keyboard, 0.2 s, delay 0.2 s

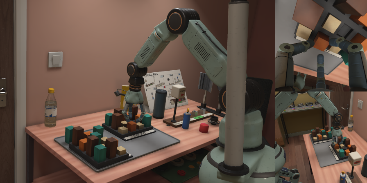R 31 558 1434, 0 100 1, 73 -1 68, 40, tips 0 -26 145, 26 14 146, -26 13 146. Base. Camera 646, 3 28 96, 99 -11 0

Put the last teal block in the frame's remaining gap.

> a34 r17 s21 z10 middle -1 1 0
